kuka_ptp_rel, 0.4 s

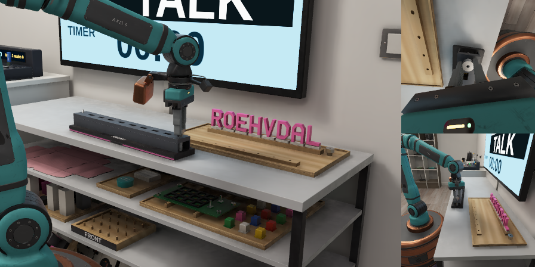R joints -3 -12 124 0 68 -135, 504 24 82, 0 0 -100, -67 -74 0, 23. Base. Camera 14 -1197 416, 40 88 -25, 91 -41 3

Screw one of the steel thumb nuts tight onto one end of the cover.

PTP_REL {A1 -0.08, A2 0.08, A3 -0.06, A4 -0.13, A5 0.12, A6 44.18}
GRIP(0.2)
